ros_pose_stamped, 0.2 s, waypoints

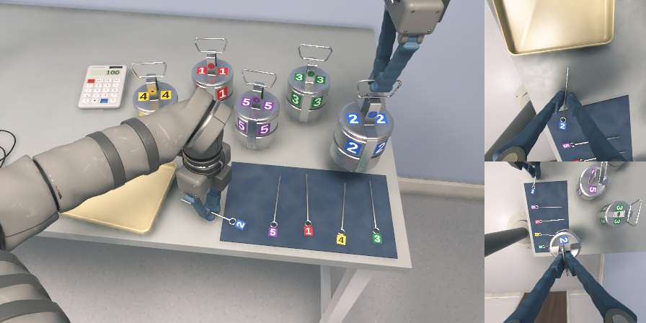R 575 -34 1068, 0 0 -100, 100 -6 0, 0. L 513 252 812, 0 0 -100, 82 -57 1, 4. Camera 98 222 1490, 62 -5 -79, -7 -100 1
right_pose: {position: {x: 0.5752, y: -0.0345, z: 1.0681}, orientation: {x: 0.727, y: 0.687, z: -0.001, w: 0.000}}
right_gripper: {position: 0.0000}
left_pose: {position: {x: 0.5134, y: 0.2515, z: 0.8125}, orientation: {x: 0.886, y: 0.464, z: 0.001, w: 0.002}}
left_gripper: {position: 0.0044}

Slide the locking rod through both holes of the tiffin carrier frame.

right_pose: {position: {x: 0.5750, y: -0.0342, z: 1.0690}, orientation: {x: 0.727, y: 0.687, z: -0.001, w: 0.000}}
left_pose: {position: {x: 0.5124, y: 0.2516, z: 0.8103}, orientation: {x: 0.886, y: 0.464, z: 0.000, w: 0.001}}
left_gripper: {position: 0.0061}
